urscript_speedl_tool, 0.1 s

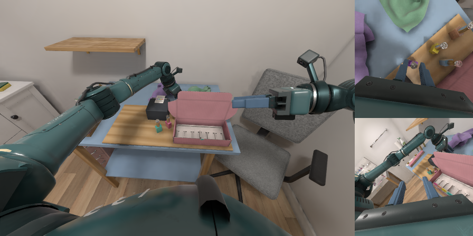R 161 198 262, -88 34 35, 47 41 79, 46. L 2 418 591, 34 91 22, 54 1 -84, 30. Base. Camera 512, 0 70 71, 100 0 0

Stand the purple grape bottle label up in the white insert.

speedl(in_tool([0.000, 0.000, 0.000, 0.00, 0.00, 0.00]), a=5) # right
rq_move(149) # right
speedl(in_tool([0.000, 0.000, 0.000, 0.00, 0.00, 0.00]), a=5) # left
rq_move(186) # left
set_base([0.000, 0.000, 0.00])
